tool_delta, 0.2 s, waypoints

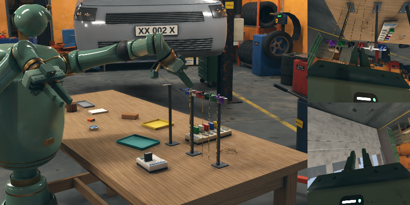R -256 239 1056, 66 57 -49, 61 -1 79, 20. L 130 277 1470, 61 77 21, -32 0 95, 7. Base. Camera 595, -1 23 97, 100 2 0

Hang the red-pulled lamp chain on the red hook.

L496501507500500500493
